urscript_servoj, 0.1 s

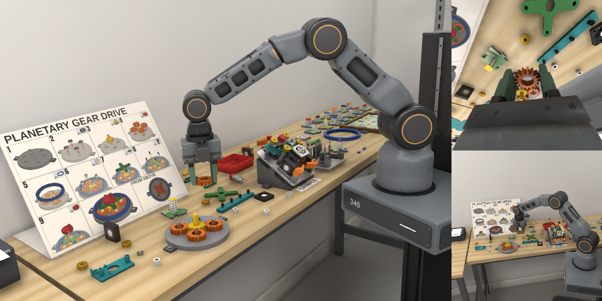R joints 24 37 83 -1 60 -97, 540 -216 92, -1 -1 -100, -96 28 1, 43. Torso joints 475. Base. Camera 951 747 482, -43 -86 -29, -88 46 -7
servoj([0.4188, 0.6489, 1.4436, -0.0128, 1.0543, -1.6947])
rq_move(139)
set_torso([0.475])
set_base([0.000, 0.000, 0.0000])

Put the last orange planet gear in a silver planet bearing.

servoj([0.3312, 0.7083, 1.3427, -0.0025, 1.0945, -1.5426])
rq_move(169)
set_base([0.000, 0.000, 0.0002])
